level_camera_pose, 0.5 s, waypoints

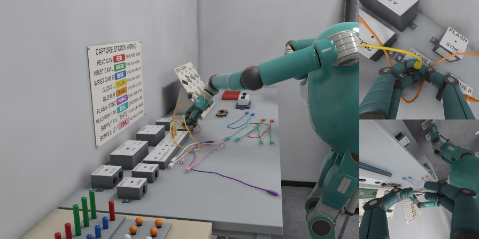R 607 292 2207, -33 67 -67, 75 -24 -62, 19, tips 0 -18 129, 12 17 131, -12 17 131. L 14 432 1696, -62 78 -3, -27 -18 95, 0, tips 0 7 143, 12 -13 147, -12 5 141. Base. Camera 1275, -1 24 97, 100 3 0
R652573802467567433575476438019t500500500i500500500m500500500 L503608674438578497473482595000t500500500i500500500m500500500 B500500500

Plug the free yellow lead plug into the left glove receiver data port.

R652573802467567433575476438018 L503607674437578502477480595011t500512502i500495499m500478505
